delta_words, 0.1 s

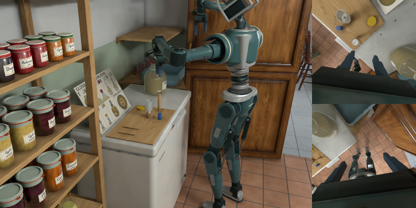R 329 374 2203, 0 100 0, 67 0 74, 110. L 20 565 1794, 0 100 0, -27 0 96, 54. Base. Camera 817, 0 40 92, 100 0 0

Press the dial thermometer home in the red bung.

R tipaway 0 L right 2 down 27 near 34 tipaway 0
